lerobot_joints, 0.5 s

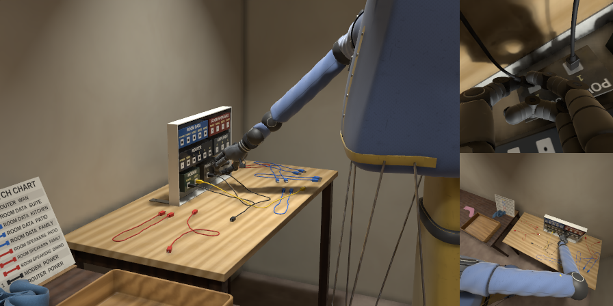R joints 13 85 -58 89 1 -20 43, 659 -876 896, 68 -28 -67, 65 66 38, 0, tips 0 -36 175, 15 -7 166, -15 -25 119. Torso joints 915. Base. Camera 290 1586 1573, 12 -96 -23, -99 -13 0
{"j1.pos": 12.8, "j2.pos": 84.5, "j3.pos": -57.6, "j4.pos": 89.1, "j5.pos": 1.4, "j6.pos": -20.5, "j7.pos": 42.9, "grip.pos": 0, "thumb_x.pos": 0.0, "thumb_y.pos": -36.1, "thumb_z.pos": 175.1, "index_x.pos": 15.2, "index_y.pos": -7.3, "index_z.pos": 165.7, "middle_x.pos": -15.2, "middle_y.pos": -25.4, "middle_z.pos": 118.8, "t1.pos": 914.6, "forward.pos": 0.0, "left.pos": 0.0, "turn_left.pos": 0.0}

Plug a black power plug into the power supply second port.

{"j1.pos": 12.9, "j2.pos": 84.4, "j3.pos": -57.5, "j4.pos": 88.7, "j5.pos": 1.5, "j6.pos": -20.2, "j7.pos": 42.6, "grip.pos": 5, "thumb_x.pos": 0.0, "thumb_y.pos": -34.5, "thumb_z.pos": 175.3, "index_x.pos": 15.2, "index_y.pos": 14.8, "index_z.pos": 179.6, "middle_x.pos": -15.2, "middle_y.pos": -25.4, "middle_z.pos": 118.6, "t1.pos": 914.6, "forward.pos": -0.1, "left.pos": 0.0, "turn_left.pos": 0.0}
